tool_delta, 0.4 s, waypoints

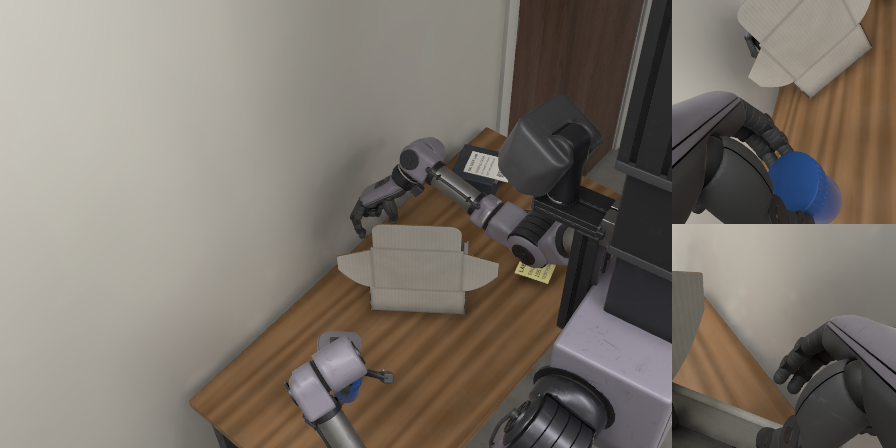R -30 1565 1336, -8 93 -35, -99 -3 14, 42, tips 15 19 124, 23 75 125, 5 75 126, -11 40 66, -27 38 60. L -92 1448 891, -13 99 -1, -6 -2 -100, 47, tips 15 -12 125, 23 -75 125, 5 -73 125, -12 -43 56, -28 -40 51. Base. Camera 1702, -6 75 66, 100 8 0

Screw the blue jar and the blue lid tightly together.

R499504502500499498501t500500500i500500500m500500500r500500499l500500499 L501502501493502489485t503469494i500515497m499513495r500500500l500500500 B500500500
